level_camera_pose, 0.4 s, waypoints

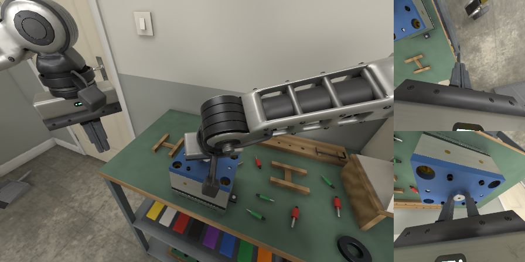R 25 302 297, -6 85 52, -99 0 -12, 26. L -198 223 253, 0 100 1, -82 1 -57, 0. Base. Head 11 36. Camera 445, 0 59 80, 100 0 0
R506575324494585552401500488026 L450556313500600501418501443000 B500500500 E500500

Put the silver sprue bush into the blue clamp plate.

R506576324494585552401500488043 L450556313500600501418501443005
